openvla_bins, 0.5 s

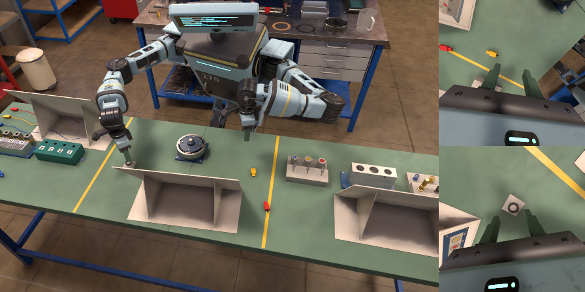R -395 36 1339, 4 70 72, -52 -60 61, 52. L 105 -50 1269, 4 69 72, -11 -72 69, 48. Base. Camera 1055, -3 -69 -72

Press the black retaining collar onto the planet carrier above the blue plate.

127 142 145 128 128 128 121 128 128 128 128 128 128 111 128 128 128
